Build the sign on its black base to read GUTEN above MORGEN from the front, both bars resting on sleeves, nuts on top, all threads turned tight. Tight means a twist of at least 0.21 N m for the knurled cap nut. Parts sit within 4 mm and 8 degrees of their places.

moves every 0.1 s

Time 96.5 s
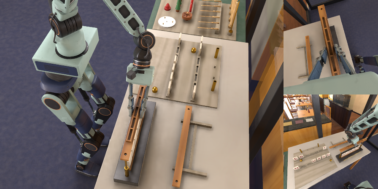C551 R498729420489584447402500520029e451608481

R500504500
R500504500
hold
hold
hold
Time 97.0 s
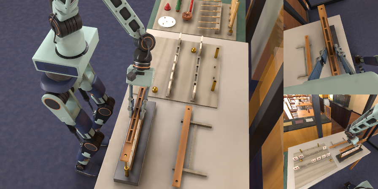C551 R498731420489584447402500520029e452608481

R501502500
R502505500e502503493
R502505500
R501503500
R500502501
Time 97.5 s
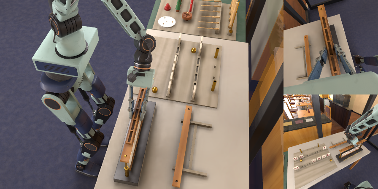C551 R499732420488584447402499520029e452609479

R498502501
hold
R498503501
R500502500
R502502499
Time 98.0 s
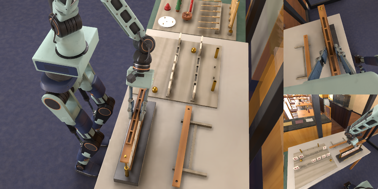C551 R498733420489584448402500520029e452609479

R502502499
R500503500
hold
hold
hold
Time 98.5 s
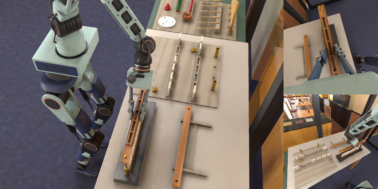C551 R498734420489584447402500520029e453610478

R500510500
R500522500
R500535500
R501540501
R500534501
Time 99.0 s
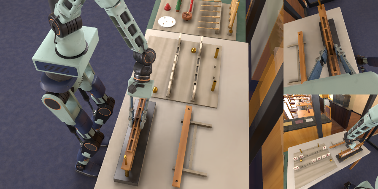C551 R499748420489584447402499520029e462616472

R500521500
R500509500
R500502500
hold
hold
R500500500500500500521
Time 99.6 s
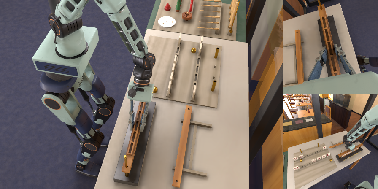C551 R499754420489584447402500520029e465619470

hold
hold
hold
hold
hold
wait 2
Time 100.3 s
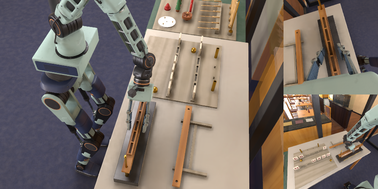C551 R499754420489584447402500520050e465619470

R500492500500500500486
R501483501
R506474506500501499500
R514471512501503498500
R524477520502507495500
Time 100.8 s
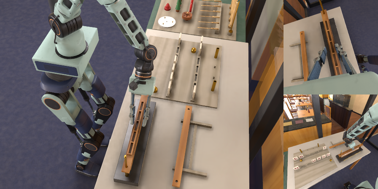C551 R501744423490585448402501522036e460614475

R532485527503511492500
R534492529504514490500
R532496527505515490500
R531499524505515490500e508505497
R531501524505515490500
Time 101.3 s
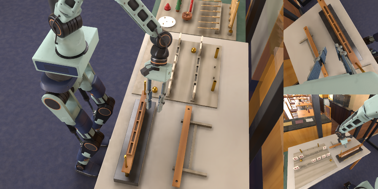C551 R519739437493590456412516545036e463614477

R531503524505516490500
R531503524506516490500
R532504524506516490500
R531505523506516491500
R531506523506515492500
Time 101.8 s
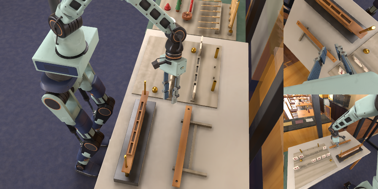C551 R534741448498594466431524569036e471619477

R532506524506516492500
R531506523506516492500
R531506523506516492500
R532506522506517492500
R532505522507516493500
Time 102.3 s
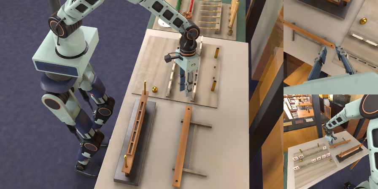C551 R553744462503597477462523590036e480625478

R532505522507516494500
R532505522507517494500
R532505523507517494500e516516501
R532505523507516494500
R532505523507517495500
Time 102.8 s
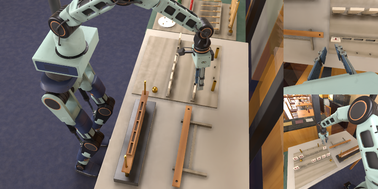C551 R569747473508599487491514599036e490634479

R532506524507516495500
R535510525507515496500
R537513526506513496500
R531515522504508498500
R521512516
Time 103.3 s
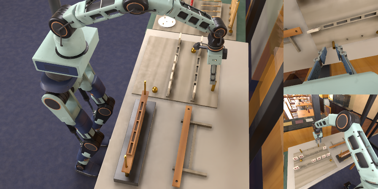C551 R589752487512599496520501598036e501648485

R510507507
R503502502
hold
R500499500500500499500
hold
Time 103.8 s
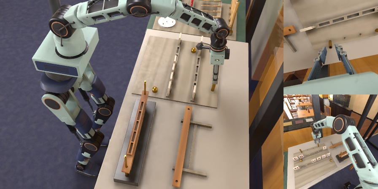C551 R592754489513599496520501598036e503650486

hold
R503509499
R505518498
R503523499
R501521500
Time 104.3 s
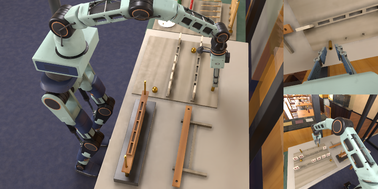C551 R593760489513599497520501598036e505655486

R500513500
hold
hold
hold
R500500500500500500464
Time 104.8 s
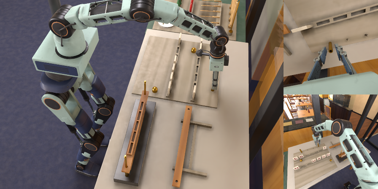C551 R593764489513599496520501598036e505656486

hold
hold
hold
hold
hold
R500499500
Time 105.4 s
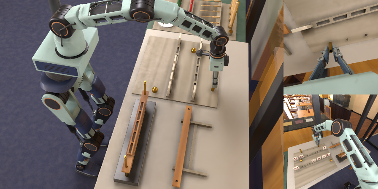C551 R593764489513599496520501598015e505656486

R500492500
R499483500
R495477498
R489476496
R479476493e481471490
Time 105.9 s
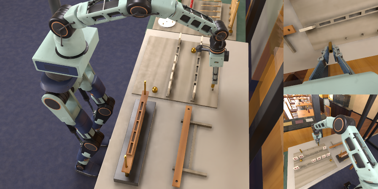C551 R591755488513599496520501598015e502649485

R468476491
R460475488
R455474487
R454474487
R454473487
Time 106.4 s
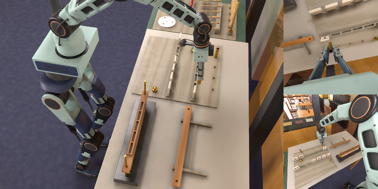C551 R569742482514599496520501598015e485628481

R455474487
R454474486
R455474487
R456474486
R455475486
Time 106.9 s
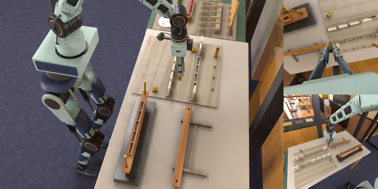C551 R544728475514599496520501598015e462611483

R454476485
R454477485
R454479484
R453482484
R456487485
